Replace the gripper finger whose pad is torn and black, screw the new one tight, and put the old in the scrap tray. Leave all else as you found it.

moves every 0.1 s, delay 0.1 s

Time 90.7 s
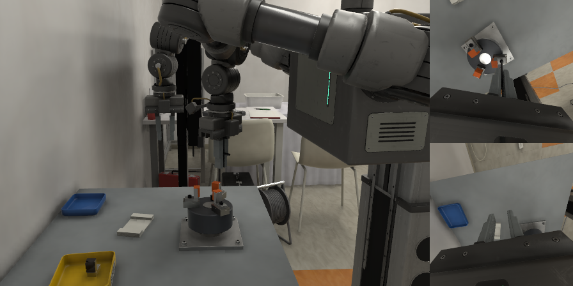C514 R461564519500600500599500510026e485473571 L501570471500600500566500575004e488480416

hold
L500501499500525500500
L499501499500550500500e503490501
L498501499500565500500
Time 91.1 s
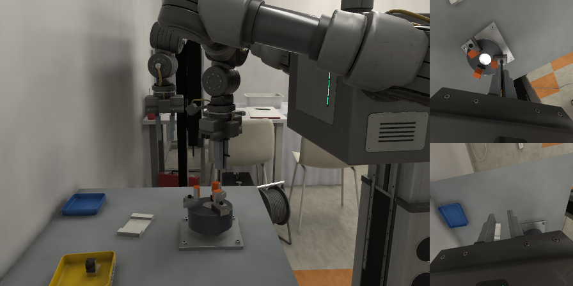C514 R461564519500600500599500510026e485473571 L501571471499600500572500569004e488480416

L498501499500567500500
L498501500500567500500e505488503
L498501500500567500500
L498501501500568500500
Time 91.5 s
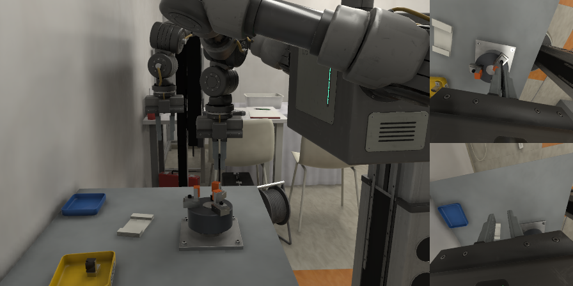C514 R461564519500600500599500510026e485473571 L500571471500600501599500489004e490475416

L498501501500568500500e507487507
L499501502500567500500
L499501502500567500500
L500501502500567500500e509487509
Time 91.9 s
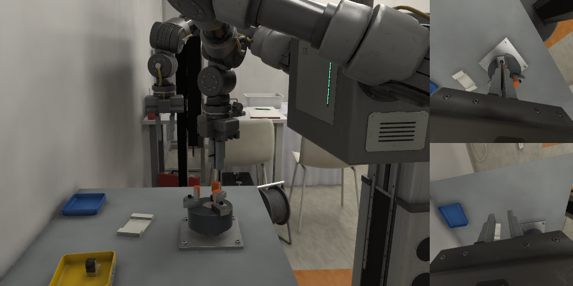C514 R461564519500600500599500510026e485473571 L499571471501600500553500415004e492470418

L500501502500567500500
L501501502500567500500e505494507
L501501502500567500500
L502501502500567500500e498505501
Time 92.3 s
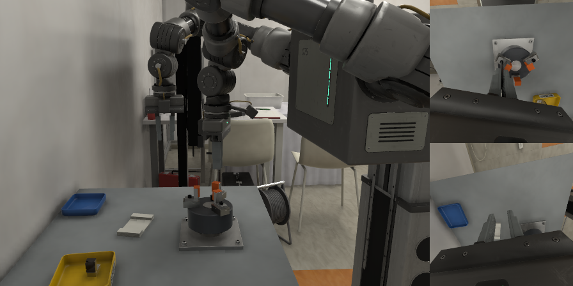C514 R461564520500600500599500510026e485473571 L499571472501600500468500405004e495466421

L502501501501567500500
L503501501501567500500e497506499
L503501500500567500500
L503501500500567500500e497506499
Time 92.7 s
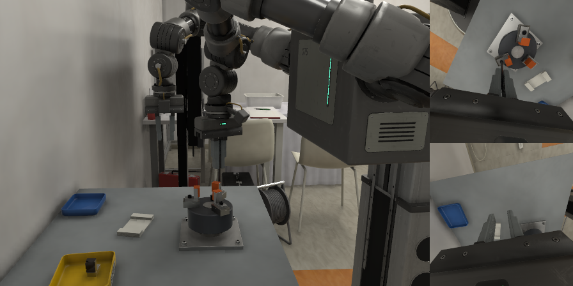C514 R461564519500600500599500510026e485473571 L500571473500600500406500466004e495466422

L503501499500568499500
L502501499500567499500e498503498
L502501498500567500500e499501499
L502501498500567500500
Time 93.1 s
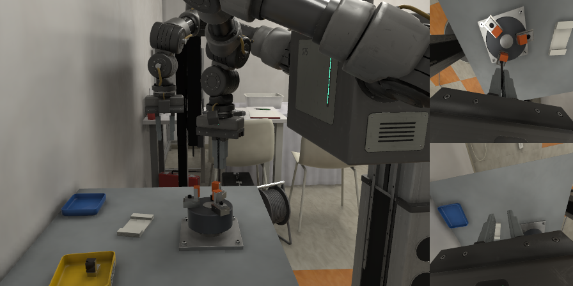C514 R461564519500600500599500510026e485473571 L501571473500600500415500552004e495466422

L502501498500563500500e501497500
L501498499500542500500e499500498
L500495499500515500500
L500494501500479499500
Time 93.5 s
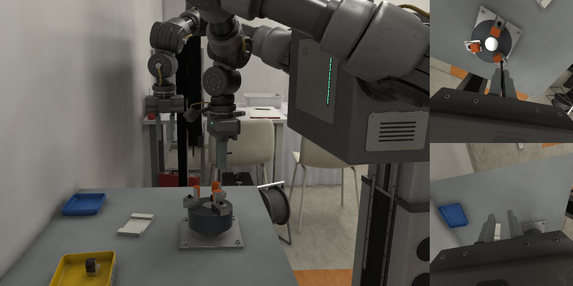C514 R461564519500600500599500510026e485473571 L502571472499600500477500597004e495466421

L499496501500452500500
L499499502500437500500
L498500502500434500500
L498500501500433500500
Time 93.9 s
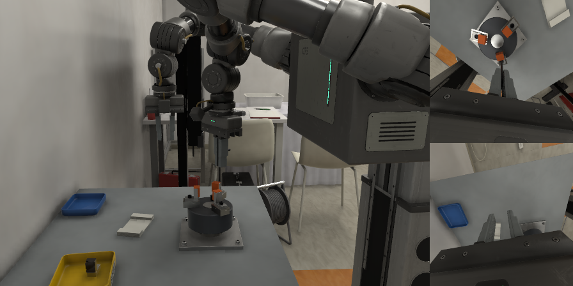C514 R461564519500600500599500510026e485473571 L501569473500600500434500575004e493469420

L498500500500433500500
L498500500500433500500
L498500500500433500500e497509499
L497500499499433500500
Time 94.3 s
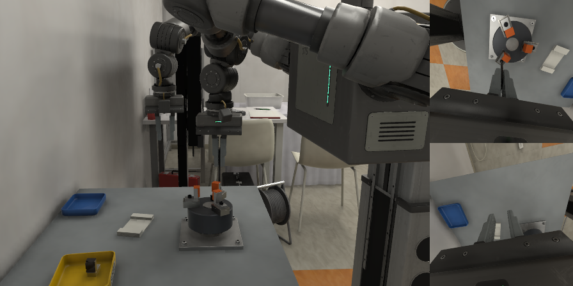C514 R461564519500600500599500510026e485473571 L501569473500600500400500496004e491474418

L498500498499432500500
L499500498500433500500e495510494
L499500497500433500500e499500497
L499500498500433500500
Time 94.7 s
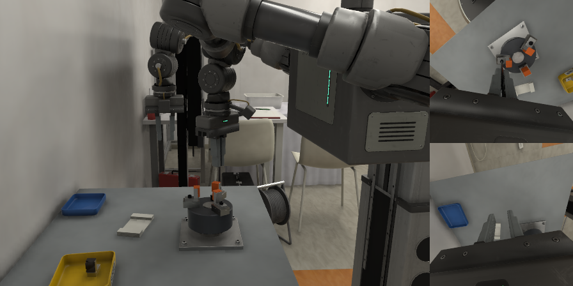C514 R461564520500600500599500510026e485473571 L500569473501600500440500420004e489478417

L500500498500432500500e499501498
L501500498500433500500e500499498
L501499497500433500500
L502499497500434500500e500500498
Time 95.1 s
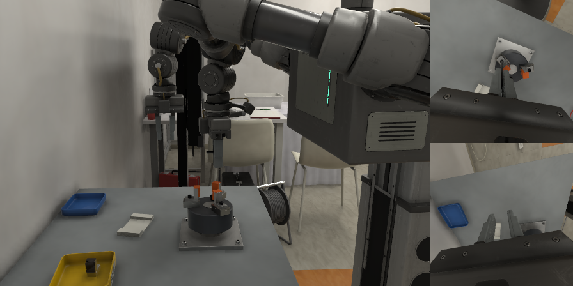C514 R461564519500600500599500510026e485473571 L499570472500600501526500403004e489478416

L502500498500433499500e501498500
L502500498499433500500
L502500499500432499500e501498501
L503500500500433500500e501499502
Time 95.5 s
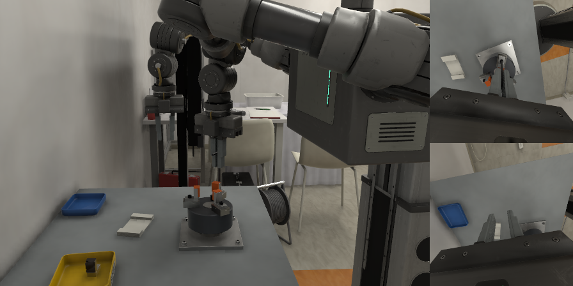C514 R461564519500600500599500510026e485473571 L500569471500600500591500459004e489478415

L502500500500433500500
L503500501500433500500e498507501
L502500501500436500500e501498502
L501503500500458500500
